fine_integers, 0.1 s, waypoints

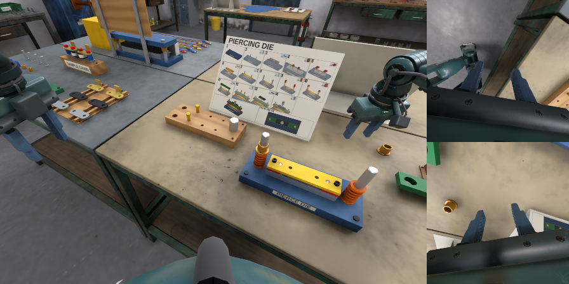R 544 -425 111, 15 -8 -99, -4 100 -9, 48. L 390 330 213, -1 0 -100, 96 -27 -1, 51. Base. Head 0 43. Camera 112 0 479, 73 0 -68, 0 -100 0
54428,-42453,11096,-670,29914,-1234,4788,39027,33039,21299,-24996,-18964,81,5087,0,0,0,-7,7517

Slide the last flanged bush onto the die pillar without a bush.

55801,-50329,8627,3372,29174,-1184,4788,39064,32988,21276,-24903,-19076,48,5087,-1,-3,-1,60,7512
